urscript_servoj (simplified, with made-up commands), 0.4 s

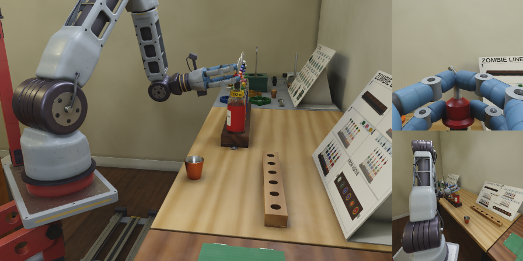R joints -22 34 130 -116 96 -103, 863 -20 238, 70 -68 22, -70 -72 -1, 0, tips 18 -8 143, 18 5 142, -18 18 146, -18 -18 146. Torso joints 328. Base. Camera 148 -830 400, 54 78 -31, 82 -57 -1
servoj([-0.3784, 0.5999, 2.2762, -2.0266, 1.6775, -1.8028])
rq_move(255)
set_thumb([0.018, -0.008, 0.143])
set_index([0.018, 0.005, 0.142])
set_middle([-0.018, 0.018, 0.146])
set_ring([-0.018, -0.018, 0.146])
set_torso([0.328])
set_base([0.000, 0.000, 0.0000])

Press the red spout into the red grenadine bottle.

servoj([-0.3782, 0.6009, 2.2763, -2.0269, 1.6789, -1.8021])
rq_move(181)
set_thumb([0.018, -0.027, 0.147])
set_index([0.018, 0.026, 0.147])
set_middle([-0.018, 0.028, 0.146])
set_ring([-0.018, -0.027, 0.146])
